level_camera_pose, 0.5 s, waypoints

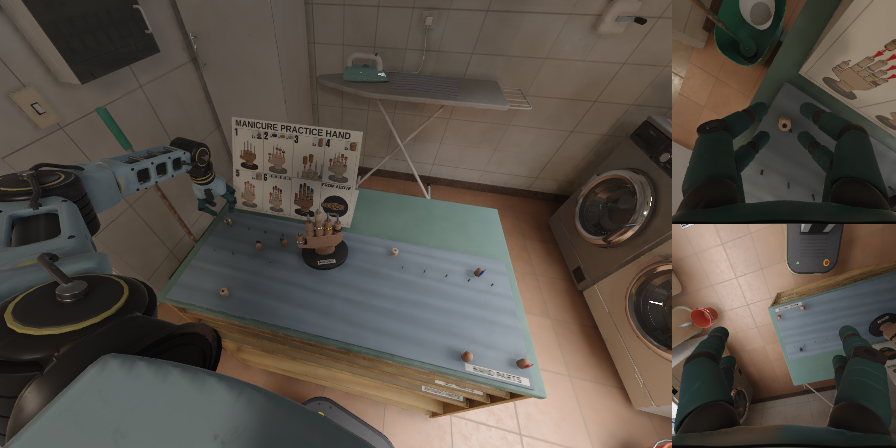R 346 176 53, 0 100 0, -88 0 48, 112, tips 19 -66 131, 19 66 131, -19 66 131, -19 -66 131. L -366 557 560, -5 98 17, 95 0 31, 32, tips 19 24 131, 19 -24 131, -19 -24 131, -19 24 131. Base. Head 29 49. Camera 632, 0 75 66, 100 0 0
R587544263500600500412500548112t500500500i500500500m500500500r500500500 L409639390495598517595500531032t500500500i500500500m500500500r500500500 B500500500 E500500

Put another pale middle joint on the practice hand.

L409650390495598517595500530032r500501500
